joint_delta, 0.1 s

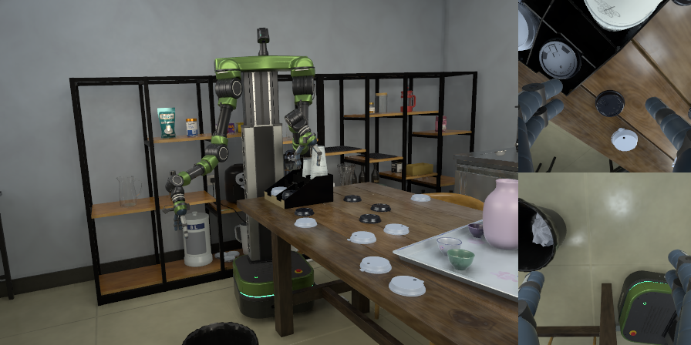R joints 47 16 61 40 -62 103, 464 -544 693, 0 0 -100, -97 -26 0, 126, tips 0 -74 145, 12 73 147, -12 73 147. L joints -26 10 120 -41 -110 -127, 483 101 984, 1 0 -100, 67 74 0, 87, tips 0 53 146, 12 -52 147, -12 -51 146. Torso joints 639. Base. Camera 2313 -525 1276, -97 20 -17, 21 98 -5

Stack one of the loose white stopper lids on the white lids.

R500500501500500500500t500500500i500501500m500500500 L592527506528512425501t500500500i500500500m500500500 B500500500
